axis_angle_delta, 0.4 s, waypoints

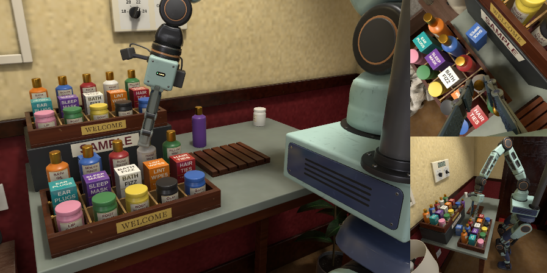R 406 303 937, 12 27 -96, 92 -40 0, 26. Base. Camera -311 536 1192, 83 -45 -33, -48 -88 -2

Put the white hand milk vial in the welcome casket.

position: 0.0 0.0 1.2
base: 0.0 0.0 0.0
